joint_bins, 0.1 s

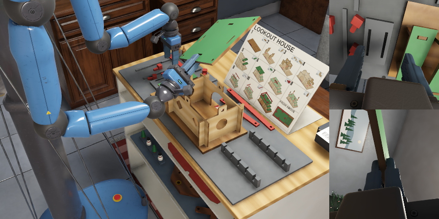R joints -24 -12 99 136 -33 103, 476 50 363, 63 69 35, -61 17 77, 9. L joints 31 -1 103 0 -102 -1, 379 400 146, 0 1 -100, 51 -86 0, 58. Torso joints 834. Base. Camera 430 -1030 1063, -5 76 -65, 100 3 -5

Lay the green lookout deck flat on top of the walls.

128 128 128 128 128 130 0 128 128 128 128 128 128 157 128 128 128 128
